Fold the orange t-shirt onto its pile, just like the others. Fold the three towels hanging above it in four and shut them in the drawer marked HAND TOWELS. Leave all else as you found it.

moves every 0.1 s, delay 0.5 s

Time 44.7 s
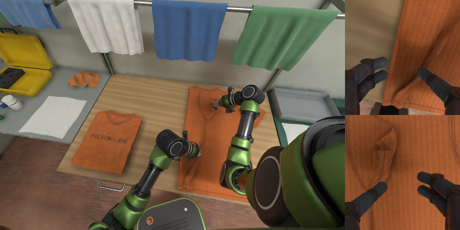C555 R571678377504594534599500488046t500468646i512531647m488531647e561656279 L516677309500599514600500503045t500532646i512469646m488469647e454659237 E485555

R455501474498492500500 L452500533503489501500
R454500472497491500500 L450499531503490501500
R454499470497491501500 L449499529503490501500
R454500468497490501500 L447499527503489501500
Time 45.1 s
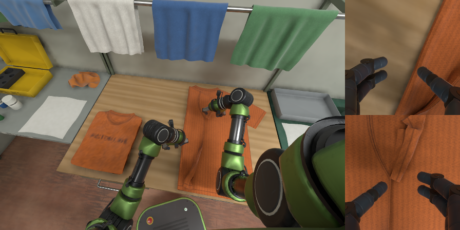C555 R558679371501595531600501494046t500468646i512531647m488531647e556658274 L504678323498599517599499515045t500532646i512469646m488469647e453659240 E485555

R456499466497490500500 L446499525503489502500
R457499464497490500500 L444499523503489502500
R458498462497490500500 L443499521503489502500
R459498461498489500500 L441499518503489502500
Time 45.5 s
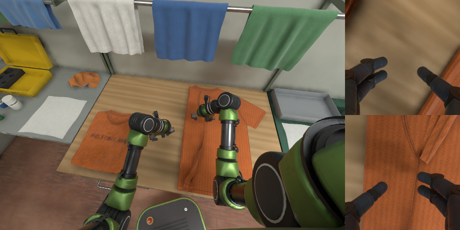C555 R542680363499596528600500503046t500468646i512531647m488531647e553659267 L488678336495598519596499528045t500532646i512469646m488469647e451658244 E485555

R461498458497488500500 L440499516503489502500
R463498457497488500500 L440499513503490502500
R465497454497488500500 L443498510503490502500
R467497453498488499500 L448498507502491502500
